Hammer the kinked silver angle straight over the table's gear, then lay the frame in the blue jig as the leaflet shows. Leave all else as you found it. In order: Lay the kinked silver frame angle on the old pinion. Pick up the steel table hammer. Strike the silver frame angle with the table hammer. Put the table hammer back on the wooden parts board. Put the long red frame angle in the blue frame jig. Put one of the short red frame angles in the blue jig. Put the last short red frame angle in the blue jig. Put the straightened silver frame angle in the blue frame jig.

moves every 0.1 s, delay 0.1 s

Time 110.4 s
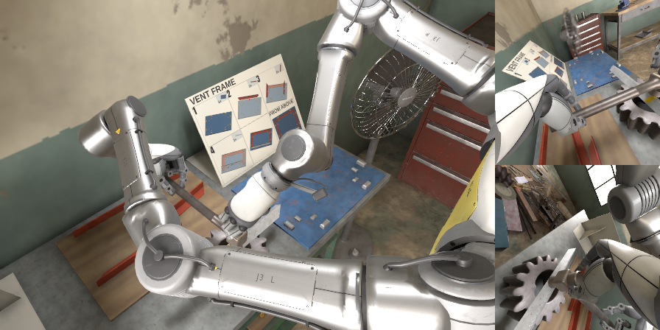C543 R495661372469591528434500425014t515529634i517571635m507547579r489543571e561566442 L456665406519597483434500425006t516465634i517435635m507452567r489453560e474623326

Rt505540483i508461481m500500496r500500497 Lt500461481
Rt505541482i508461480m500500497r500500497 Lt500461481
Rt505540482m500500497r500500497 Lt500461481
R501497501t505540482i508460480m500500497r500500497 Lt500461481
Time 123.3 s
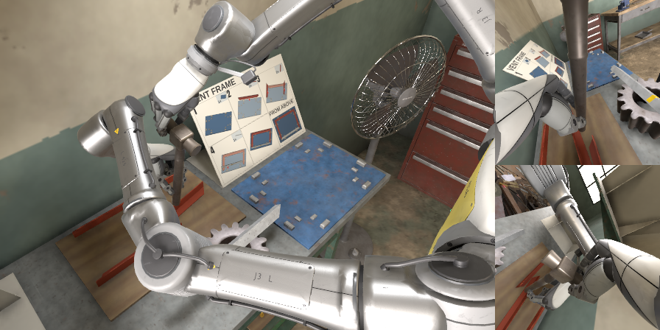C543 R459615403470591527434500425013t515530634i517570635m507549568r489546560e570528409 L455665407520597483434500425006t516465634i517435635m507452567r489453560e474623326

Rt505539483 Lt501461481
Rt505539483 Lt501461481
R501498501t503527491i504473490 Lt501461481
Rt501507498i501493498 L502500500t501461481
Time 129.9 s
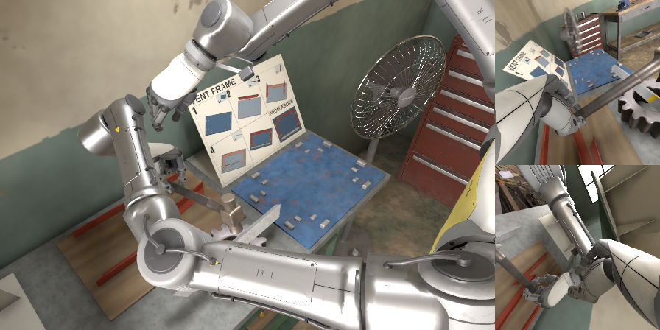C543 R458613404468591528434500425017t515527634i517574635m507548570r489546562e569529409 L455665407519597483434500425006t516465634i517435635m507452567r489453560e475622328

R515508489t499491500i500509500m500500507r500499506 Lt502461481
R534516472t499494500m500500506r500500504 Lt502461481
R548518460r500500503 Lt502461481
R553519456m500500502 Lt502461481
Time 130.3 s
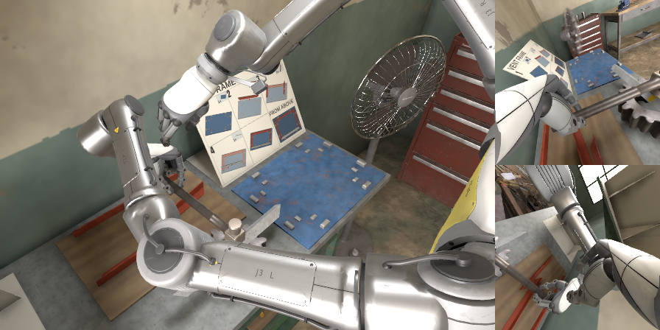C543 R469619394468591528434500425031t513518634i517583635m507547579r489544570e575527418 L454665407519597483434500425006t516465634i517435635m507452567r489453560e475622328

R552520457 Lt502461481
R549522459 Lt502461481
R540529465 Lt502461481
R531539473 Lt502461481
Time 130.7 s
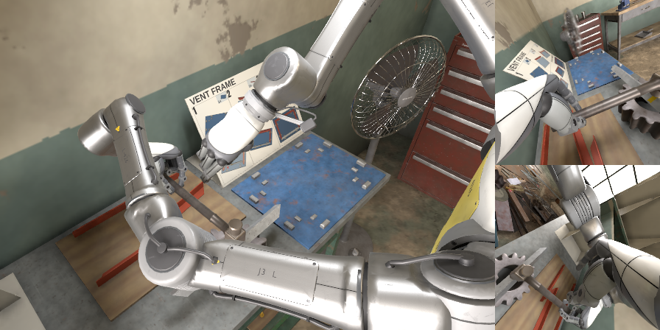C543 R489628377468590529433500425031t513518634i517584635m507547580r489544571e576533431 L455665408519597483434500425006t516465634i517435635m507452567r489453560e475622328

R519551484 Lt502461481
R509560493 Lt502461481
R503547498 Lt502461481
R502521500 Lt502461481
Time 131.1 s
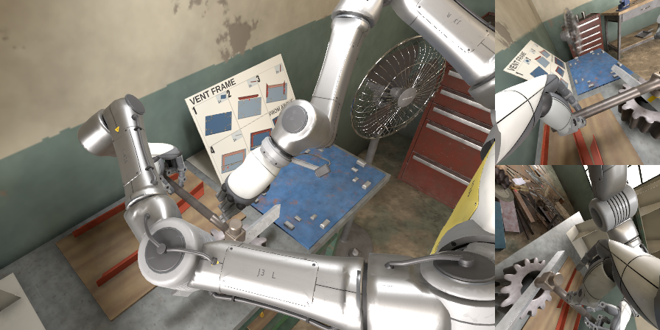C543 R494649372469591528433500425031t513518634i517584635m507547580r489544571e567549438 L455665408519597483434500425006t516465634i517435635m507452567r489453560e475622328

Lt502461481
Lt502461481
Lt502461481
Lt502461481
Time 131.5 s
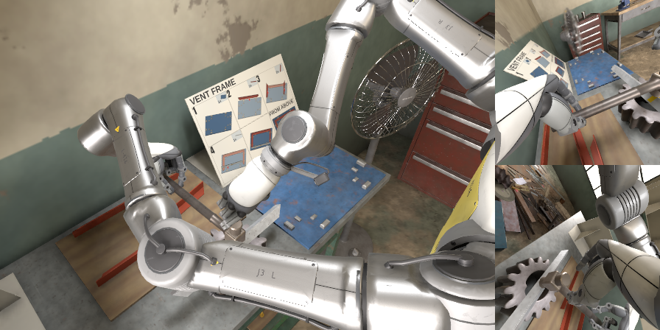C543 R494651372468591528434500425031t513518634i517584635m507547580r489544571e565555440 L455665407519597483434500425006t516465634i517435635m507452567r489453560e475622328

R501502501t501503500i500498500 Lt502461481
R501510499t501505500i500495500 Lt502461481
R500518498e491518501 Lt502461481
R500522498t501504500i500495500 Lt502461481
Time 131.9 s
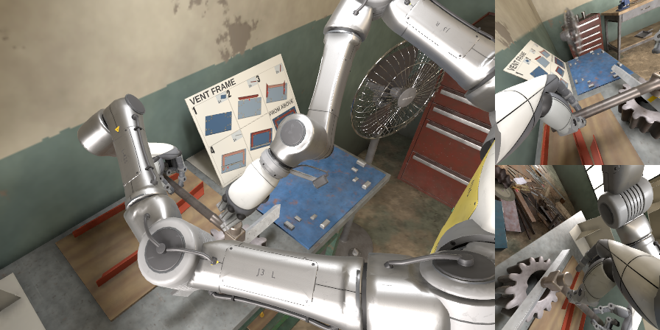C543 R494654372469591528434500425026t514521634i517580635m507547580r489544571e564557440 L455665408519597483434500425006t516465634i517435635m507452567r489453560e475622328

R501521499t501503500i500495500 Lt502461481
R502512500t501503500i500495500 Lt502461481
Rt501504500i500495500 Lt502461481
Ri500495500 Lt502461481
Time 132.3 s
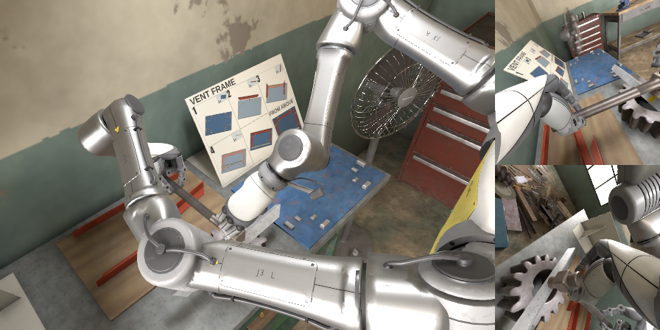C543 R493661372469591528434500425020t514525634i517574636m507547580r489544571e561565441 L454665408519597483434500425006t516465634i517435635m507452567r489453560e475622328

Rt501504500i500495500 Lt502461481
R502499500t500501500i500498500 Lt502461481
Rt501517496i502483495m500500498r500500499 Lt502461481
Rt503532489i505469487m500500496r500500497 Lt503461481
Rt505540483i507461481 Lt503461481
Rt504539483m500500497r500500497 Lt503461481
